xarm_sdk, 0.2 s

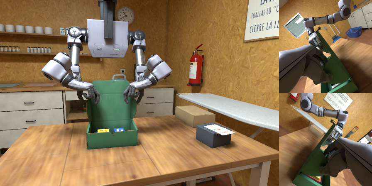R 513 -106 183, 1 29 -96, 1 96 29, 32, tips 15 22 125, 22 69 126, 5 69 125, -11 40 66, -27 38 59. L 516 93 184, -1 -29 -96, 1 96 -29, 33, tips 15 -22 125, 22 -69 125, 5 -69 126, -11 -40 66, -27 -37 59. Base. Camera 1350 -54 380, -96 22 -17, 22 98 2
right.set_servo_cartesian([512.7, -105.9, 183.0, 163.0, 0.1, 179.2])
right.set_gripper_position(282)
right.move_thumb(14.7, 22.4, 124.8)
right.move_index(22.5, 69.3, 125.7)
right.move_middle(5.0, 69.1, 125.3)
right.move_ring(-11.3, 40.4, 65.6)
right.move_little(-27.1, 37.9, 59.2)
left.set_servo_cartesian([515.6, 93.5, 184.5, -163.1, -0.2, 179.3])
left.set_gripper_position(290)
left.move_thumb(14.8, -21.5, 124.8)
left.move_index(22.5, -69.1, 125.1)
left.move_middle(5.0, -69.4, 125.5)
left.move_ring(-11.3, -39.7, 65.7)
left.move_little(-27.0, -37.4, 59.0)
base.move(0.0, 0.0, 0.0)

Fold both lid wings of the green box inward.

right.set_servo_cartesian([512.6, -106.9, 184.5, 163.1, -0.1, 178.7])
right.set_gripper_position(248)
right.move_thumb(15.3, 25.9, 124.2)
right.move_index(22.3, 69.4, 125.7)
right.move_middle(5.0, 68.9, 125.2)
right.move_ring(-11.5, 40.1, 65.1)
right.move_little(-27.3, 37.8, 58.6)
left.set_servo_cartesian([515.6, 94.5, 185.4, -163.3, -0.3, 179.8])
left.set_gripper_position(257)
left.move_thumb(15.0, -24.8, 124.6)
left.move_index(22.4, -69.2, 125.6)
left.move_middle(5.0, -69.0, 125.0)
left.move_ring(-11.6, -40.4, 65.1)
left.move_little(-27.4, -37.3, 58.5)
base.move(0.0, -0.2, 0.0)
